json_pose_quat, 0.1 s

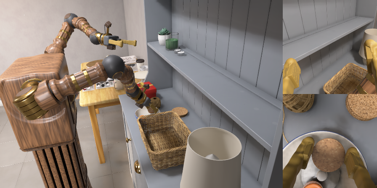R 561 56 82, 54 30 -79, 48 -88 0, 50. L 458 46 481, 69 -72 -7, -70 -69 21, 100. Camera 294 -1022 736, 17 88 -45, 97 -23 -8
{"right": {"position": [0.561, 0.056, 0.082], "rotation": [0.081, -0.916, -0.234, -0.315], "gripper": 0.050}, "left": {"position": [0.458, 0.046, 0.481], "rotation": [0.331, 0.701, -0.216, 0.594], "gripper": 0.100}}

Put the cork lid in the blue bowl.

{"right": {"position": [0.561, 0.056, 0.061], "gripper": 0.040}, "left": {"rotation": [0.331, 0.700, -0.216, 0.595]}}
